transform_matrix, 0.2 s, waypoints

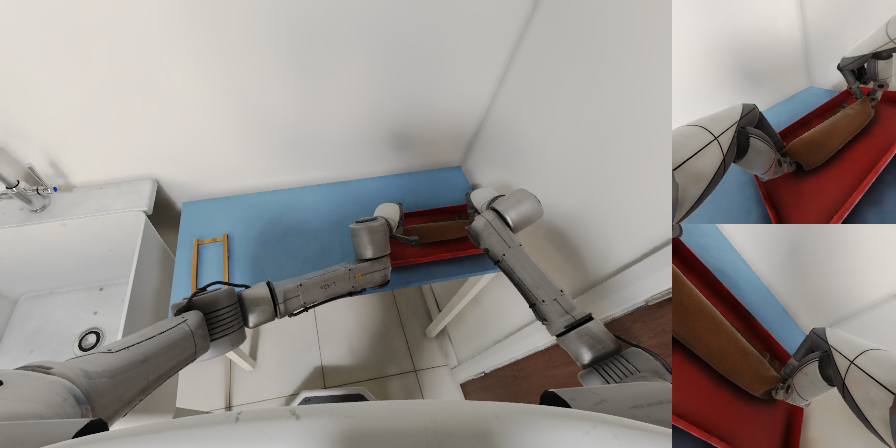R 602 -417 33, 5 -24 -97, 99 12 2, 0, tips 16 35 136, 19 53 135, 7 48 68, -11 47 60. L 578 -207 31, 6 -38 -92, -97 19 -15, 0, tips 16 -39 135, 18 -54 135, 7 -49 67, -11 -47 60. Base. Head -3 56. Camera 124 -7 755, 56 -3 -83, -5 -100 0
right matrix: -0.114 0.992 0.045 0.602 0.964 0.122 -0.236 -0.417 -0.240 0.016 -0.971 0.033; gripper: 0.000; thumb: 0.016 0.035 0.136; index: 0.019 0.053 0.135; middle: 0.007 0.048 0.068; ring: -0.011 0.047 0.060
left matrix: -0.236 -0.970 0.065 0.578 -0.904 0.195 -0.380 -0.207 0.356 -0.148 -0.923 0.031; gripper: 0.000; thumb: 0.016 -0.039 0.135; index: 0.018 -0.054 0.135; middle: 0.007 -0.049 0.067; ring: -0.011 -0.047 0.060
base: 0.000 0.000 0.000
head: -0.055 0.976

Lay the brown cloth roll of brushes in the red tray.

right matrix: -0.108 0.991 -0.075 0.609 0.965 0.087 -0.246 -0.416 -0.237 -0.099 -0.966 0.033; thumb: 0.019 0.057 0.129; index: 0.021 0.037 0.128; middle: 0.007 0.048 0.067
left matrix: -0.239 -0.970 -0.049 0.585 -0.905 0.240 -0.350 -0.206 0.351 -0.040 -0.935 0.032; thumb: 0.019 -0.059 0.129; index: 0.021 -0.037 0.129; middle: 0.007 -0.048 0.068
head: -0.052 0.975
